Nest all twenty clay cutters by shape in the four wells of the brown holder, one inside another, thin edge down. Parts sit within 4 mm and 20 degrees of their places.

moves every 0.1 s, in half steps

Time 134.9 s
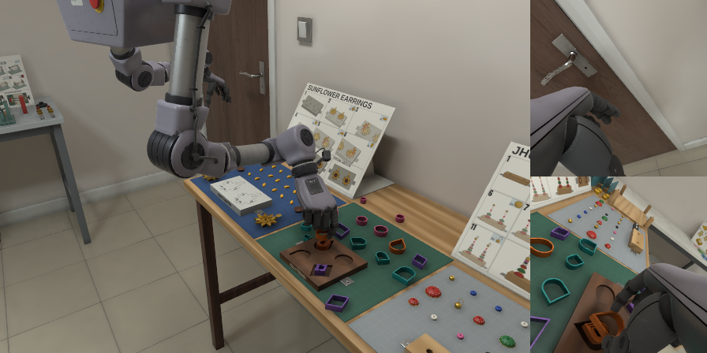C526 R529633458501600500539500408016t515525624i523570625m505543569r489541562l473538556e454568434 L448609665500600500432500427096t515512623i526395624m505394625r484394622l460398603e395559576

R500500500
R502502501
R502512501498504499500
R502520504498508499500
R500522503498506499500
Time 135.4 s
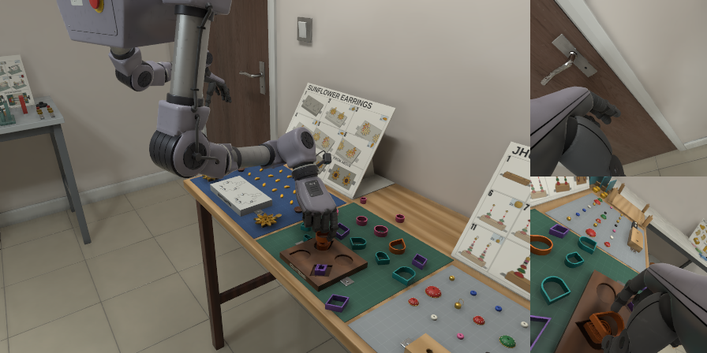C526 R529635459501600499537499407016t515525624i523570625m505543569r489541562l473538556e455569436 L448609665500600500432500427096t515512623i526395624m505394625r484394622l460398603e395559576

R502518501
R500516500
R500514500
R500514500500498500500
R500514500500496500500
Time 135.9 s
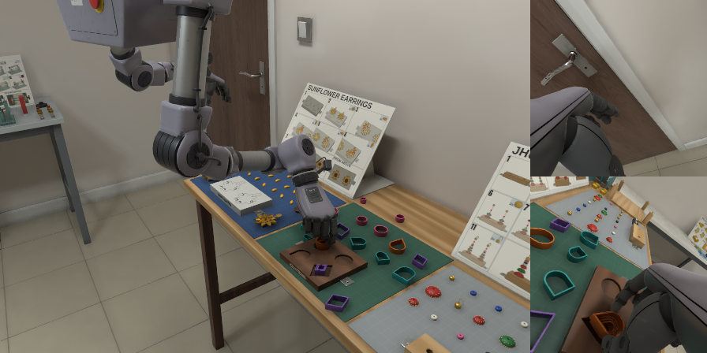C526 R530639459501600499537498407016t515525624i523570625m505543569r489541562l473538556e456569437 L448609665500600500432500427096t515512623i526395624m505394625r484394622l460398603e395559576

R499510502500496500500
R499506502500496500500
R500504500
hold
hold
